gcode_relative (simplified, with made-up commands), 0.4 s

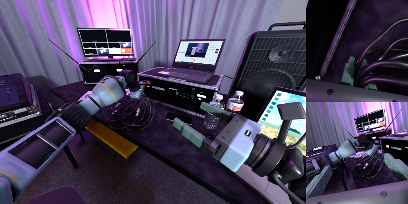R 494 96 235, 28 96 7, 96 -28 0, 110. L 744 456 62, 51 -11 -85, -85 -23 -48, 12. Head 34 28. Camera 246 51 396, 73 50 -48, 56 -83 0

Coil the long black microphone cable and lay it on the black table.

T2 G91 G1 X2.7 Y0.0 Z-1.3 A0.2 B-0.6 C0.5 S0.0
